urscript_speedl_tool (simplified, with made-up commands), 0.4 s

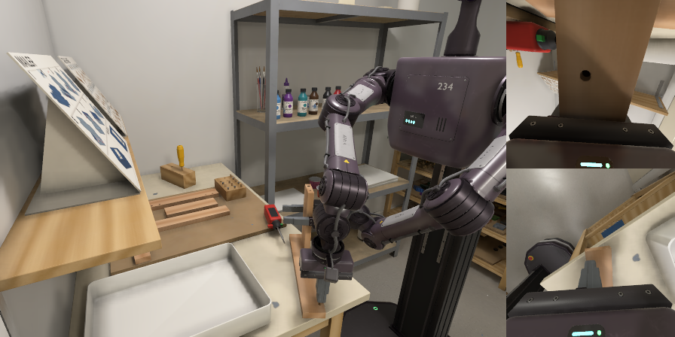R 158 527 526, -1 100 4, -100 -1 6, 0. L 100 444 768, -100 -1 6, -6 0 -100, 59. Base. Camera 574, 0 36 93, 100 1 0

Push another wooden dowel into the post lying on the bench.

right: speedl(in_tool([0.000, 0.000, 0.000, 0.00, 0.00, 0.00]), a=5)
right: rq_move(255)
left: speedl(in_tool([0.001, -0.001, 0.000, 0.00, -0.01, -0.01]), a=5)
left: rq_move(41)
set_base([0.000, 0.000, 0.000])
